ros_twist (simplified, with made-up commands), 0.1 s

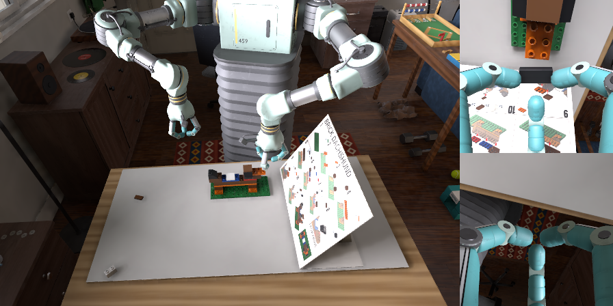R 420 -184 202, 0 0 -100, 5 -100 0, 10, tips 0 -13 133, 11 7 133, -11 7 133. L 427 133 143, 0 0 -100, -57 -82 0, 29, tips 0 25 133, 22 -13 133, -14 -8 129. Base. Camera 1180 269 906, -68 -26 -68, -30 95 -5

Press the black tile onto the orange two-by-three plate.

right_twist: {linear: {x: 0.000, y: 0.000, z: 0.000}, angular: {x: 0.00, y: 0.00, z: 0.00}}
right_gripper: {position: 0.010}
right_thumb: {thumb_x: 0.000, thumb_y: 0.000, thumb_z: 0.000}
right_index: {index_x: 0.000, index_y: 0.000, index_z: 0.000}
right_middle: {middle_x: 0.000, middle_y: 0.000, middle_z: 0.000}
left_twist: {linear: {x: 0.001, y: -0.017, z: -0.053}, angular: {x: -0.05, y: 0.07, z: -0.08}}
left_gripper: {position: 0.013}
left_thumb: {thumb_x: 0.000, thumb_y: 0.000, thumb_z: 0.000}
left_index: {index_x: 0.000, index_y: 0.000, index_z: 0.000}
left_middle: {middle_x: 0.000, middle_y: 0.000, middle_z: 0.000}
cmd_vel: {linear: {x: 0.000, y: 0.000}, angular: {z: 0.00}}
